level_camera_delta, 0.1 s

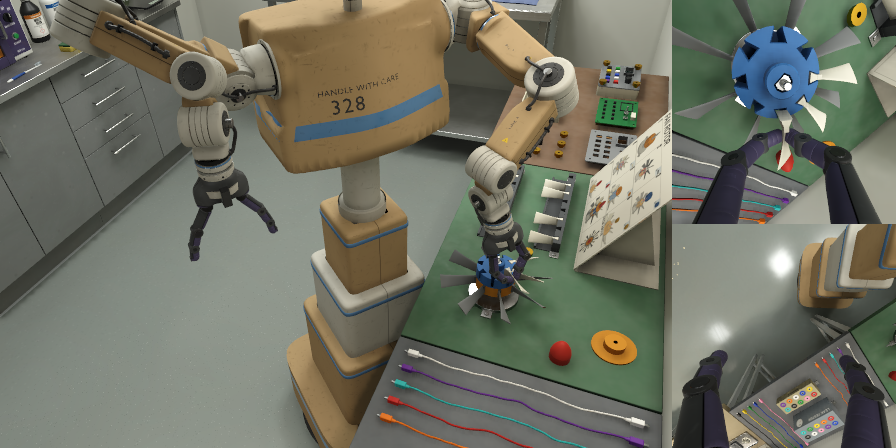R -234 643 756, 0 100 0, 91 0 43, 126, tips 0 -74 146, 0 74 147. L 327 911 889, 29 96 -6, 90 -25 37, 0, tips 0 8 145, 0 -7 146. Base. Camera 1809, -5 63 77, 100 8 0

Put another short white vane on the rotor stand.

R500500500500500500500 L500506500500500500500t500476486i500534477 B500500500
